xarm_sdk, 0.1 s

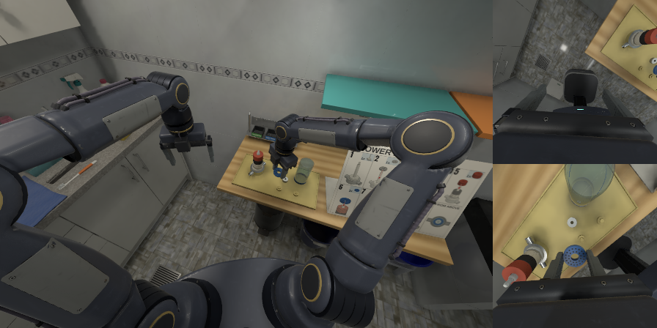R 467 -196 117, 0 -1 -100, -92 -39 0, 44. L 431 114 273, 0 0 -100, 0 -100 0, 110. Base. Camera 50 -10 680, 64 -8 -76, -12 -99 0
right.set_servo_cartesian([467.4, -195.6, 116.6, 179.7, -0.2, -67.1])
right.set_gripper_position(338)
left.set_servo_cartesian([431.0, 114.5, 272.8, -179.9, 0.1, 0.0])
left.set_gripper_position(850)
base.move(0.0, 0.0, 0.0)

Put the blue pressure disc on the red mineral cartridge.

right.set_servo_cartesian([491.5, -159.7, 142.8, 179.9, -0.2, -67.1])
right.set_gripper_position(261)
left.set_servo_cartesian([431.0, 114.6, 272.7, -180.0, 0.1, 0.0])
base.move(0.0, 0.1, 0.0)
